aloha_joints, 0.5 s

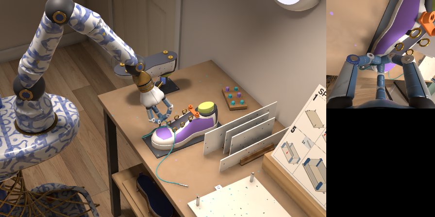R joints 26 19 6 122 -32 19 93, 491 -204 77, 31 -27 -91, 2 -96 29, 0, tips 0 -6 133, 6 4 134, -8 5 133. Torso joints 467. Base. Camera -128 -1460 1313, 34 69 -65, 90 -43 2
[0.460, 0.337, 0.102, 2.122, -0.553, 0.325, 1.629, 0.00, 0.000, -0.006, 0.133, 0.006, 0.004, 0.134, -0.008, 0.005, 0.133, 0.467, 0.000, 0.000, 0.000]

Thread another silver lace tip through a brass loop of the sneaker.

[0.486, 0.338, 0.125, 2.119, -0.529, 0.329, 1.598, 0.00, 0.000, -0.001, 0.129, -0.001, 0.000, 0.129, -0.001, 0.000, 0.129, 0.467, 0.000, 0.000, 0.000]
